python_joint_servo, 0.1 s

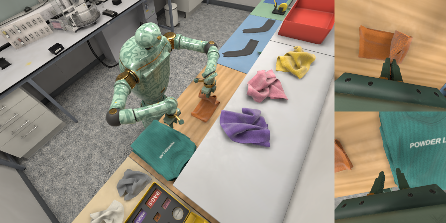R joints 122 55 -111 117 -111 98 30, 459 -252 137, 0 1 -100, -2 -100 -1, 32. L joints 100 16 -83 86 130 -125 -68, 531 62 139, 1 8 -100, 1 100 8, 5. Torso joints 245. Base. Camera 828 -628 1054, -42 39 -82, 80 59 -12
right.servo_j([2.133, 0.966, -1.934, 2.033, -1.934, 1.703, 0.517])
right.gripper.move(0.032)
left.servo_j([1.745, 0.288, -1.449, 1.502, 2.260, -2.180, -1.184])
left.gripper.move(0.005)
torso.move(0.245)
base.move(0.000, 0.000, 0.000)

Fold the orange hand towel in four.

right.servo_j([2.134, 0.964, -1.934, 2.034, -1.935, 1.704, 0.519])
left.servo_j([1.746, 0.288, -1.451, 1.503, 2.261, -2.181, -1.184])
left.gripper.move(0.000)
